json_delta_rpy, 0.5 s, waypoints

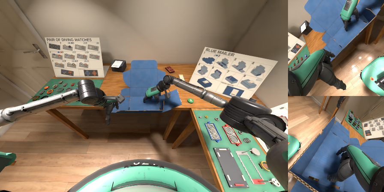R 510 -50 898, 1 -3 -100, 6 100 -3, 52, tips 15 1 124, 15 93 125, 6 44 74, -10 40 66, -21 39 59. L 343 161 1008, -27 5 -96, -95 15 28, 71, tips 15 12 123, 16 -104 124, 6 -43 74, -10 -40 66, -21 -39 59. Base. Head 0 48. Camera 83 0 1449, 66 0 -75, 0 -100 0

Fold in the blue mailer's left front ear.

{"right": {"position": {"x": 0.0, "y": -2.4, "z": -7.8}, "rotation": {"roll": -1.4, "pitch": 0.2, "yaw": -0.4}, "thumb": {"thumb_x": -0.2, "thumb_y": 0.3, "thumb_z": -0.2}, "index": {"index_x": 0.1, "index_y": -0.5, "index_z": 0.0}, "middle": {"middle_x": 0.0, "middle_y": 0.0, "middle_z": 0.1}, "ring": {"ring_x": -0.1, "ring_y": 0.1, "ring_z": 0.1}, "little": {"little_x": 0.4, "little_y": 0.1, "little_z": -0.4}}, "left": {"position": {"x": -12.1, "y": 6.0, "z": -54.7}, "rotation": {"roll": -0.5, "pitch": -1.4, "yaw": 0.0}, "grip": 0.74, "thumb": {"thumb_x": 0.1, "thumb_y": 0.1, "thumb_z": 0.0}, "index": {"index_x": 0.3, "index_y": -1.2, "index_z": -0.1}, "middle": {"middle_x": 0.2, "middle_y": 0.4, "middle_z": -0.3}, "ring": {"ring_x": -0.1, "ring_y": -0.1, "ring_z": 0.0}, "little": {"little_x": 0.5, "little_y": -0.4, "little_z": 0.5}}}
